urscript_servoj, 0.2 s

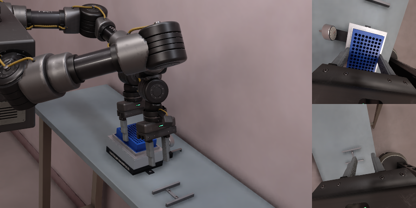R joints 123 35 -135 126 -73 3 72, 443 -366 1007, 5 -31 -95, -99 -15 0, 42. L joints 91 -7 -97 81 -66 0 -82, 493 -126 947, 4 -28 -96, -99 -16 0, 79. Torso joints 760. Camera -226 -1411 1806, 46 76 -45, 88 -47 11
servoj([2.1541, 0.6173, -2.3557, 2.2025, -1.2713, 0.0527, 1.2588]) # right
rq_move(157) # right
servoj([1.5890, -0.1203, -1.6957, 1.4204, -1.1600, 0.0008, -1.4360]) # left
rq_move(71) # left
set_torso([0.760])

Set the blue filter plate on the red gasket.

servoj([2.1536, 0.6173, -2.3559, 2.2011, -1.2711, 0.0529, 1.2574]) # right
servoj([1.5816, -0.1219, -1.7019, 1.4140, -1.1530, -0.0036, -1.4435]) # left
rq_move(93) # left
